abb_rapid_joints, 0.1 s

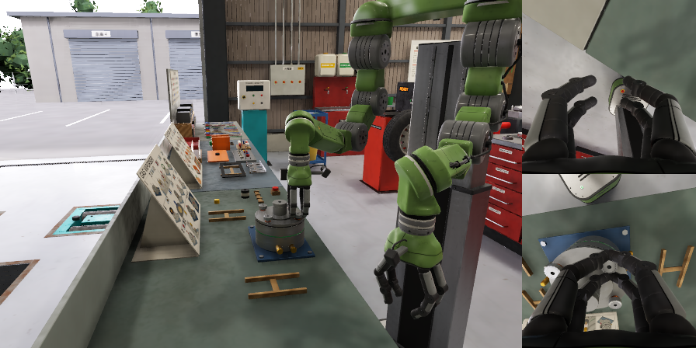R joints -19 -10 48 71 126 140 82, 466 -68 121, 0 0 -100, 46 89 0, 0, tips 19 -3 146, 18 3 146, -18 5 147, -18 -3 146. L joints 20 -3 62 36 141 117 -139, 514 354 100, -1 0 -100, 18 -98 0, 37, tips 19 27 146, 18 -26 147, -18 -26 147, -18 27 146. Torso joints 848. Base. Camera 1040 719 519, -48 -83 -28, -87 50 -1
T_ROB_R: MoveAbsJ [-18.7,-9.7,47.9,70.9,125.8,140.0,81.9], vmax, fine, tool0;
T_ROB_R: g_MoveTo 0.0;
T_ROB_R: Set_thumb [18.9,-3.4,146.3];
T_ROB_R: Set_index [18.4,3.4,146.3];
T_ROB_R: Set_middle [-18.4,4.5,146.9];
T_ROB_R: Set_ring [-18.4,-3.2,145.9];
T_ROB_L: MoveAbsJ [19.9,-3.2,62.3,36.1,140.6,117.5,-139.2], vmax, fine, tool0;
T_ROB_L: g_MoveTo 37.2;
T_ROB_L: Set_thumb [18.6,27.0,146.4];
T_ROB_L: Set_index [18.4,-26.3,146.7];
T_ROB_L: Set_middle [-18.4,-26.5,146.5];
T_ROB_L: Set_ring [-18.4,26.7,146.3];
Set_torso [847.5];
Set_base [0.0,0.0,0.0];

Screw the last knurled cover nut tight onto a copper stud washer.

T_ROB_R: MoveAbsJ [-18.6,-7.0,42.4,75.1,123.2,143.5,110.0], vmax, fine, tool0;
T_ROB_R: Set_thumb [17.9,4.1,142.6];
T_ROB_R: Set_index [18.4,-8.4,140.4];
T_ROB_R: Set_middle [-18.4,-8.2,140.5];
T_ROB_R: Set_ring [-18.4,6.8,140.7];
T_ROB_L: g_MoveTo 37.5;
T_ROB_L: Set_thumb [18.7,26.8,146.4];
T_ROB_L: Set_index [18.4,-26.9,146.5];
T_ROB_L: Set_middle [-18.4,-26.6,146.5];
T_ROB_L: Set_ring [-18.4,26.8,146.2];
Set_base [-0.1,0.2,0.0];
